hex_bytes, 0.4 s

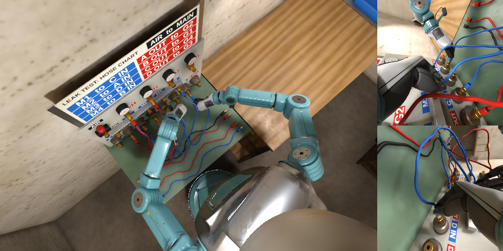R 42 1168 433, -43 73 53, -77 0 -63, 0, tips 13 40 126, 18 52 126, 6 45 63. L -70 1065 346, -38 85 37, -71 -1 -71, 0, tips 12 -39 124, 16 -54 126, 7 -45 62. Base. Camera 2104, 0 97 25, 100 0 0

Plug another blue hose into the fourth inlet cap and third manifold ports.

73A7E5871800800800FF780C8347DB8167C27D2800800800796807848800800800FFF80E7A37DD81B8577DA8008008007FB8007FF
